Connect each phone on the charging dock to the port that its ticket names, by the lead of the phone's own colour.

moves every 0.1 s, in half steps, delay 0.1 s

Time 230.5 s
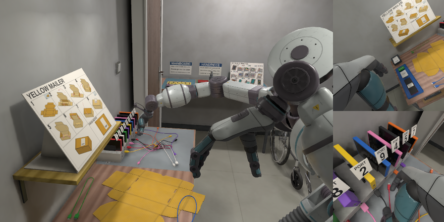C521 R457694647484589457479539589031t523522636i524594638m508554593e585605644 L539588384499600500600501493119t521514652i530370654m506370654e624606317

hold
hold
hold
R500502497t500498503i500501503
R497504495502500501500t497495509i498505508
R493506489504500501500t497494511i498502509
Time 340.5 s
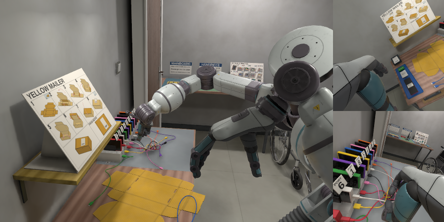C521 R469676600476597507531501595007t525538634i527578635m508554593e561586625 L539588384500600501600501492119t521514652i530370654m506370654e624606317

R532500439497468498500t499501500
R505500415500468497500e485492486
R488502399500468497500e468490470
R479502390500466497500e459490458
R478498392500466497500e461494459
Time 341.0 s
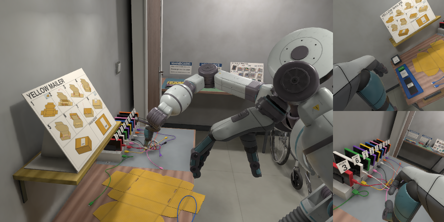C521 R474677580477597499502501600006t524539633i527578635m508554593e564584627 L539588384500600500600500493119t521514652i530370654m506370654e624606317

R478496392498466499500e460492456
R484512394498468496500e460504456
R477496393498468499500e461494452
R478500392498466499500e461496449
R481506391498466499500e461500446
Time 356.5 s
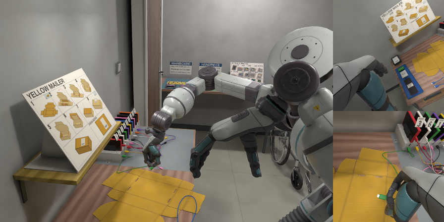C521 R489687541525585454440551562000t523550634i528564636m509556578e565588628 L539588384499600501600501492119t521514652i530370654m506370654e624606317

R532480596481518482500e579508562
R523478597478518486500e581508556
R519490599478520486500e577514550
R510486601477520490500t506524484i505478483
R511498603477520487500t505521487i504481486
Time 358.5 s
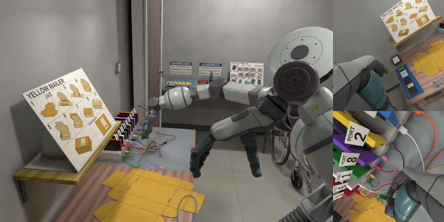C521 R466680615488511401489599512000t523550634i528565636m509556578e586609644 L539588384499600500600501493119t521514652i530370654m506370654e624606317

R442532503480516502500
R453526499486512502500
R467516500t506524484i505477483
R481510498497504500500t505521487i504480486m500500499
R491504498t504517490i503484489m500500497
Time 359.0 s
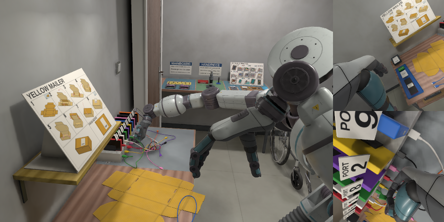C521 R454685616477498403488599501000t523550634i528565636m509556578e574621634 L539588384499600500600501493119t521514652i530370654m506370654e624606317

Rt503513492i502487492m500500498
Rm500499500
Rm500500502
hold
Rm500500501
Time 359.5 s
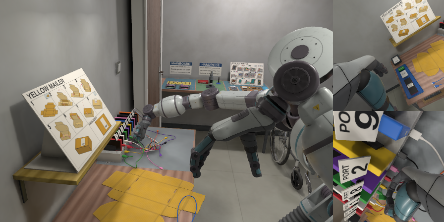C521 R453686616477498403488599501000t524550634i530564636m509556577e573621632 L539588384499600500600501493119t521514652i530370654m506370654e624606317

hold
R500500500502502497500
R500500500508504493500
R503498500514506485500
R504496498519510479500
R504494498520512478500t503515491i501486491
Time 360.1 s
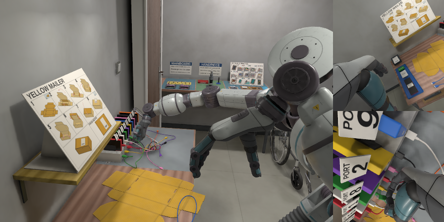C521 R453686616474504403493600506000t524550634i530564636m509556578e574618634 L539588384500600500600501492119t521514652i530370654m506370654e624606317

R503496500516510482500t503517490i501484489
R500500500510506490500
Rt504514492i503487491
R499500502501500498500t503513492i502487492
R500500500
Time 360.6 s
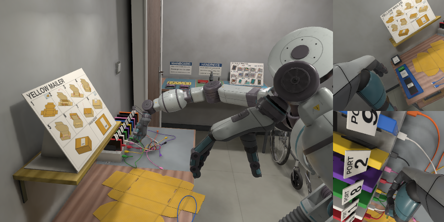C521 R453686616469519407507598518000t522550634i528565636m509556578e576611637 L539588384500600500600501493119t521514652i530370654m506370654e624606317

hold
hold
hold
R496498502494498501500
R492496504492496501500
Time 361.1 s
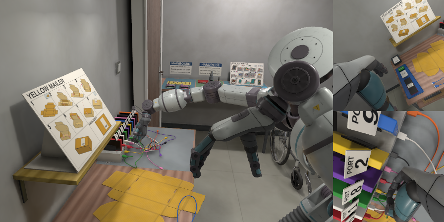C521 R453686616469519407507598517000t523550634i529565636m509556578e576611637 L539588384499600500600501493119t521514652i530370654m506370654e624606317

R490498503492496501500
R489498501493498502500
R490500503
R490500503498500499500
R492498501500500497500
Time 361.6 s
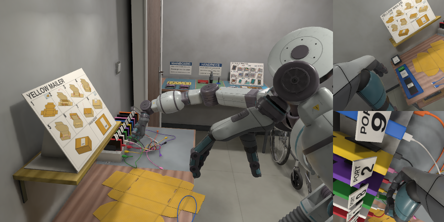C521 R451686616471513405506599512000t523550634i529565636m509556578e572615633 L539588384499600500600501493119t521514652i530370654m506370654e624606317

R492498501499500494500
R492494501498500486500t503515492i502486491
R490492500498500480500t504517490i503484489
R490492500498500480500t504519488i503482487
R487492500498500483500t505522486i504480485
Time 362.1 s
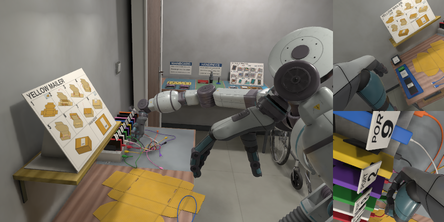C521 R450685617472515405517598510000t522550634i528565636m509556578e565616627 L539587384499600500600501492119t521514652i530370654m506370654e624606317

R486492499498498486500t506524484i505478483
R485494496499498489500t506526482i505475481
R485496496i506475481
hold
hold
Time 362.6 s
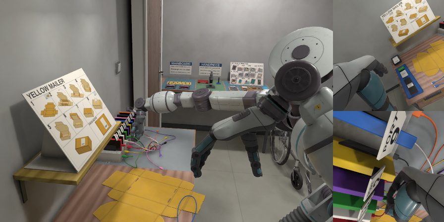C521 R450684618474517405526596510000t522551634i528566636m509556578e556618617 L539587384499600500600501492119t521514652i530370654m506370654e624606317

R487496495
hold
hold
R485496490
R483494489
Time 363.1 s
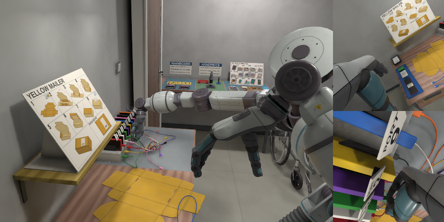C521 R450684618474516405526596510000t522551634i528566636m509556578e556618617 L539587384499600500600501492119t521514652i530370654m506370654e624606317

R481494488
R480494487
hold
hold
R486498492
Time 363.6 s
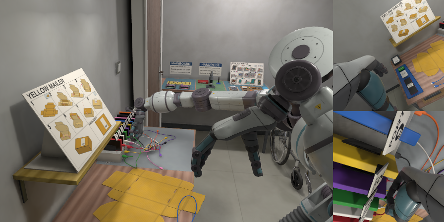C521 R448683616474516405526596509000t522551634i528566636m509556578e556618617 L539587384499600500600501493119t521514652i530370654m506370654e624606317

hold
hold
R489498494t506524482m500500501
R491498495t505517487i504483487m500499504
R495498496t503501495i501499495m500498509
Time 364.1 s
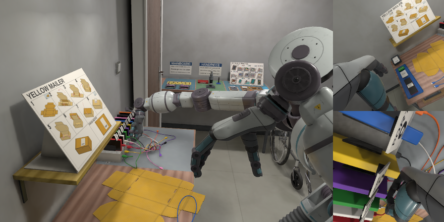C521 R448683616474516405526596509000t522551634i528566636m509556579e555618616 L539587384499600500600501493119t521514652i530370654m506370654e624606317

R498498499t502490499i499510499m500500508
R502500501t502488500i498511500m500499509
R503502502t501487502i498511502m500500507
R505500507i500504501m500499504
R507498511t500499500m500500502
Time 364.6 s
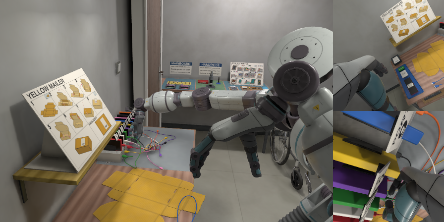C521 R449684616474516405526596509008t524538633i526578635m509554592e557617618 L539588384500600500600501493119t521514652i530370654m506370654e624606317

R511492521t500502500i500499500
R515486532
R524472534
R532460527e547456557
R546458513
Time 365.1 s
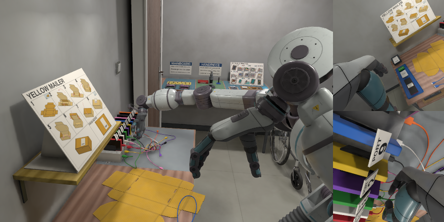C521 R453680623474516405526596510006t524539633i526578635m509554593e559616621 L538588384500600501600500493119t521514652i530370654m506370654e624606317

R559466496
R574478479500498500500
R585490470503494500500
R579498468508488499500
R564502474513480500500e542472528
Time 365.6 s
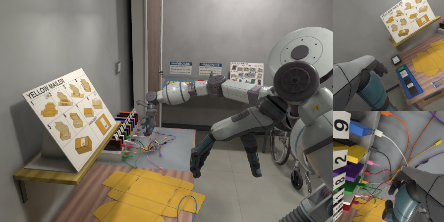C521 R471674620477518404526596512006t524539633i526578635m509554593e582604642 L539588384499600501600501492119t521514652i530370654m506370654e624606317

R545500482517472501500
R531502486520468500500
R525502487523466500500
R524500488522466502500
R526500490520466503500
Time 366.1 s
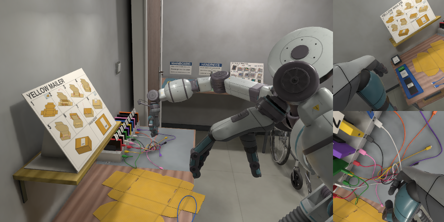C521 R482674615500534406519592533006t524539633i526578635m509554593e588598646 L539588384500600500600500493119t521514652i530370654m506370654e624606317

R526498490519468505500
R524500488521468506500
R524500488519468508500
R524500488519466508500
R526500490518466509500e508476503
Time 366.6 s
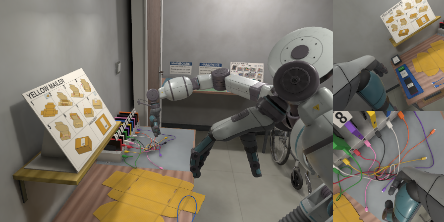C521 R490675613524550417502586552006t524539633i526578635m509554593e588593646 L539588384500600500600501493119t521514652i530370654m506370654e624606317

R524498488518468509500
R526500490519468512500
R521502489517468514500
R517506491516468512500
R509510495515468514500
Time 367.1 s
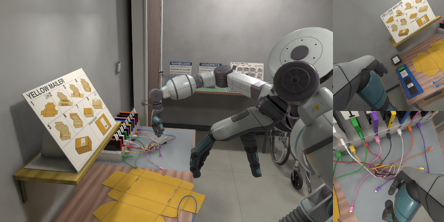C521 R497676611540565436476575562006t524539633i526578635m509554593e592589648 L539587384499600500600501492119t521514652i530370654m506370654e624606317

R504514498513468515500
R501518498513468515500
R500518500513468515500
R498518499512468517500
R498518499511468519500e515496507
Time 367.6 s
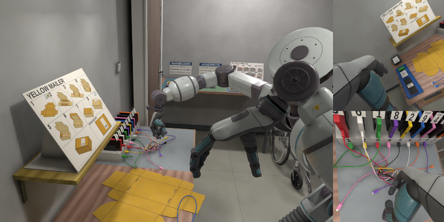C521 R498680612546578458449562559006t524539633i526578635m509554593e594588649 L539588384500600500600501493119t521514652i530370654m506370654e624606317

R498518499508470519500
R498516499508470519500
R501520498508468519500
R500518500507468521500
R500518500504468521500
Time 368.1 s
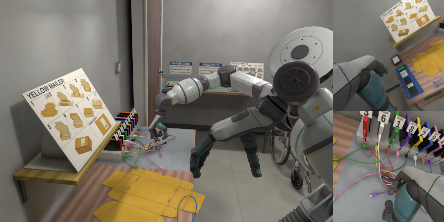C521 R497686612542588477424548544006t524539633i526578635m509554593e598589651 L539588384500600500600501492119t521514652i530370654m506370654e624606317

R500518500501468521500
R500518500501468521500
R500518500501470521500
R500518500501470521500
R500520500498468522500
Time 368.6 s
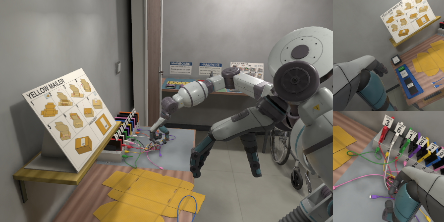C521 R496690613529595489407531521006t524539633i526578635m509554593e606593654 L539588384499600501600501492119t521514652i530370654m506370654e624606317

R500520500498468522500e528508509
R500518500497470520500
R500518500494468521500
R500520500492468519500
R500518500492470519500
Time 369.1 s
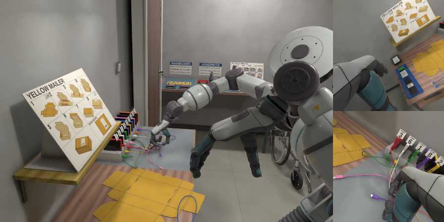C521 R496696613514599493401513492006t524539633i526578635m509554593e613595656 L539588384499600501600501492119t521514652i530370654m506370654e624606317

R500514500494472518500e516502505
R500512500495482513500e506490502
R498506499497492508500e496482499
hold
hold
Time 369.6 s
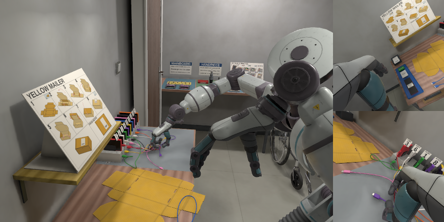C521 R495698612504599491403501475006t524539633i526578635m509554593e616595657 L539587384499600500600501493119t521514652i530370654m506370654e624606317

hold
hold
R500504497
R501508493e500510500
R500516487500498503500e500518500
R500522484500496503500e494520498
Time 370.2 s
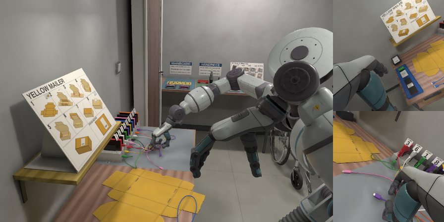C521 R495700611504599491403501475006t524539633i526578635m509554593e615595657 L539588384499600500600501492119t521514652i530370654m506370654e624606317

R497524485e490512497
R496524489e485504496
R496524492
R495518496499500502500
R500518497
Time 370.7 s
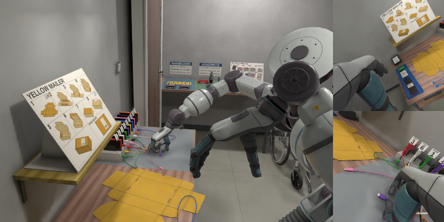C521 R494705608503600491404500473006t524539633i526578635m509554593e612598656 L539588384500600500600501493119t521514652i530370654m506370654e624606317

R500516500
R498510499
R500506500
hold
hold
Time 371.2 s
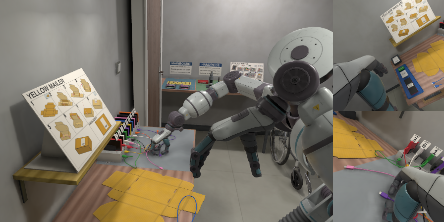C521 R494708608503599490404500473006t524539633i526578635m509554593e611599656 L539588384499600500600501493119t521514652i530370654m506370654e624606317

R500502500
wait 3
R500506500t500502500i500497500
R500510500t500504500i501495500
hold
Ri500496500
Rt500502501i500496501
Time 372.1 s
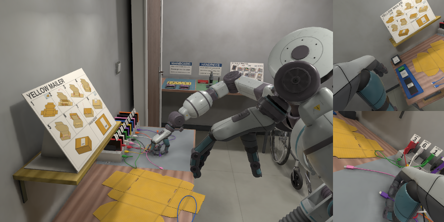C521 R494709608502599490404500473001t524542633i527573635m509554593e611599656 L539588384499600500600501493119t521514652i530370654m506370654e624606317

Rt500502501i500496501
Rt500503501i500496501
Rt500504500i501495500
Rt500504500i501495500
R502508501t500504500i500500501
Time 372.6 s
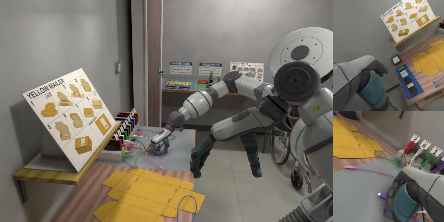C521 R494709608502599490404499473000t524546633i528567635m509554593e611599656 L539588384499600500600501493119t521514652i530370654m506370654e624606317

R503496500i500501500
R503484500t500504500
R500474500t500505500
R500470500t500505500
R500480500t500505500
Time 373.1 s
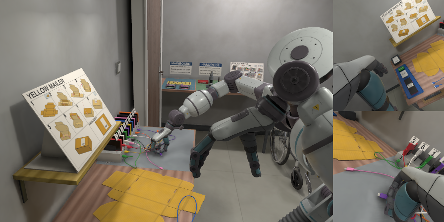C521 R494705608503599490404500473000t524550634i528569636m509554593e612599656 L539588384499600500600501492119t521514652i530370654m506370654e624606317

Rt500503498i500496498m500500499
Rt502509494i502489494m500500497
Rt502512493i502487493m500499496
Rt502512493m500500496
R500498500m500500496
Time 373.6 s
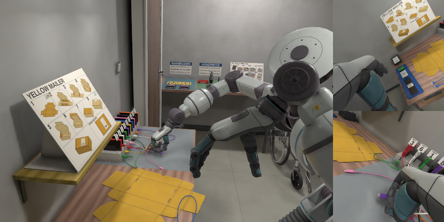C521 R494703608503599490404500473000t524552634i527568636m509553590e613598657 L539588384499600500600501493119t521514652i530370654m506370654e624606317

R501496498500502497500m500500496
R502494497501504496500m500500496
R506488492501512488500m500500496
R510480487501520483500m500500496
R511472483502526478500t502514492i503486492m500500496e484478495
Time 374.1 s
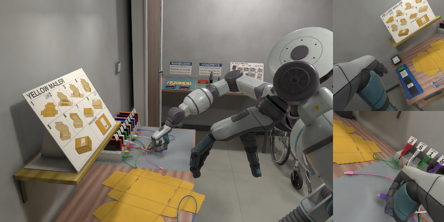C521 R495702607508599490402506479000t524551634i527568636m509554583e613598656 L539588384499600500600501493119t521514652i530370654m506370654e624606317

R512470481501530476500t502512493i503488493m500501497
R508470486501530473500t502515491i503485491
R505472491501530473500t503517489i503483489m500502499
R493470502497530475500t502519488i502481488m500501499
R485470513494530475500t503522486i503479486
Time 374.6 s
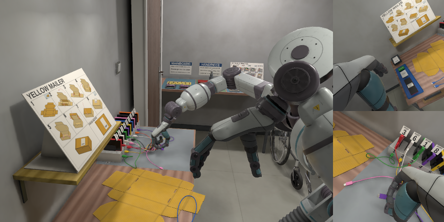C521 R498694604526596486404527505000t524552634i528568636m509556579e608593655 L539588384500600500600501493119t521514652i530370654m506370654e624606317

R477468520493528474500t504521486
R474468523493528474500t503517489i504483489m500501499
R473468525491530475500t503519488i503481488e456480481
R473470525493530477500t503516490i503485490m500500499
R473468525492528478500t503514491i503486491
